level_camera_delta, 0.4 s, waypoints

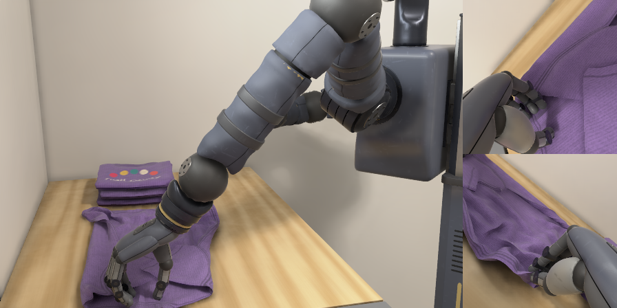R -78 388 1189, -11 96 -24, -86 -22 -46, 0, tips 14 41 125, 22 50 125, 3 50 125, -13 47 121, -27 49 109. L -148 411 779, 0 100 0, 100 0 -5, 29, tips 15 -25 124, 21 -68 125, 4 -69 125, -13 -64 122, -27 -66 109. Base. Camera 1226, 0 23 97, 100 2 0

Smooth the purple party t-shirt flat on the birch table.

R498504516505504497501t506533483i497482492m502492496r500501500l500500500 L500502500500500500502t500502501i500500500m500499500r500500500l500500500 B500500500
